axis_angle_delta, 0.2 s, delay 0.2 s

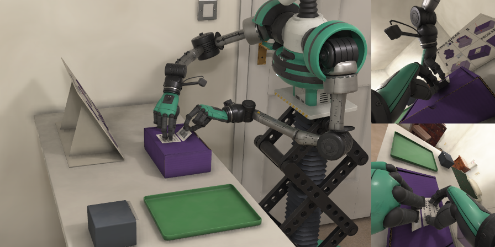R 515 -5 94, 1 1 -100, 55 84 2, 33, tips 15 22 124, 24 70 125, 6 70 125, -10 40 66, -21 39 60. L 450 -8 106, 77 2 -64, -64 -1 -77, 0, tips 15 -40 123, 23 -52 124, 6 -52 124, -10 -42 56, -22 -41 51. Base. Camera 1052 1803 900, -29 -88 -38, -95 30 2

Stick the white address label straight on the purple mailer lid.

right position: 0.1 -0.1 -0.8; rotation: -0.57 0.77 0.29 0.6; gripper: 3.5; thumb: 0.0 0.1 0.0; index: 0.1 0.2 0.1; middle: 0.0 0.2 0.1; ring: 0.0 0.0 0.0; little: -0.1 0.0 0.0
left position: -0.5 -0.1 0.2; rotation: -0.96 -0.26 0.14 0.1; thumb: 0.0 0.1 0.0; index: 0.0 -0.2 0.0; middle: 0.0 -0.3 0.0; ring: 0.0 0.1 0.0; little: 0.1 0.1 0.0
base: 0.0 0.0 0.0
